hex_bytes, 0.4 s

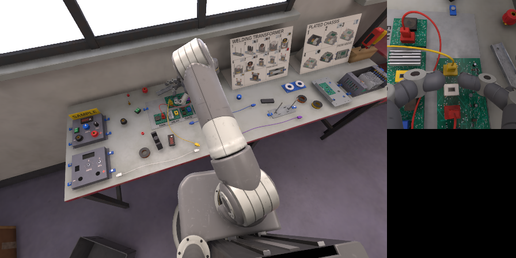R -114 785 664, -71 70 -11, -24 -8 97, 15, tips 0 -20 158, 30 96 176, 0 18 161, -30 96 176. Base. Camera 852, 0 87 50, 100 0 0

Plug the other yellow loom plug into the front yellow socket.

88E69852784C7486ECD6A8008008008008E075E8008008008008DB759800800800
